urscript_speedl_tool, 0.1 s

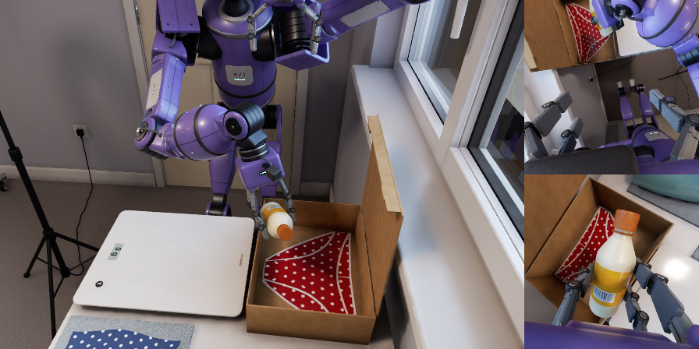R 37 643 701, 30 92 -26, -93 22 -28, 58. L 52 330 953, 1 99 -11, -100 1 5, 128. Camera 1585, 0 59 81, 100 -1 0

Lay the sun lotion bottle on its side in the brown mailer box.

speedl(in_tool([0.004, -0.097, 0.118, -0.23, -0.60, 0.35]), a=5) # right
rq_move(158) # right
speedl(in_tool([0.000, 0.000, 0.000, 0.00, 0.00, 0.00]), a=5) # left
rq_move(0) # left
